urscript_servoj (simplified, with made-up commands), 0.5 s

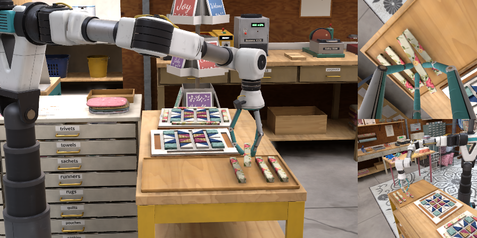R joints 94 94 -109 94 88 -74 -62, 375 -694 69, 0 -1 -100, 46 89 0, 27, tips 0 -19 199, 19 11 200, -16 8 199. Torso joints 402. Base. Camera -1029 -1544 605, 75 61 -25, 63 -78 -1
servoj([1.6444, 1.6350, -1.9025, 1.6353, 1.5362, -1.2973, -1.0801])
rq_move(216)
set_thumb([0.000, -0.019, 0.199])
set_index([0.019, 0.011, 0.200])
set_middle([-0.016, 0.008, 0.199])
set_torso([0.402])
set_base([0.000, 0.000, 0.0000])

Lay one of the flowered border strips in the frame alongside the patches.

servoj([1.6180, 1.6481, -1.8699, 1.8388, 1.4964, -1.3130, -0.4692])
rq_move(238)
set_thumb([0.000, -0.017, 0.198])
set_index([0.013, 0.007, 0.198])
set_middle([-0.013, 0.008, 0.198])
set_base([0.000, 0.000, -0.0004])
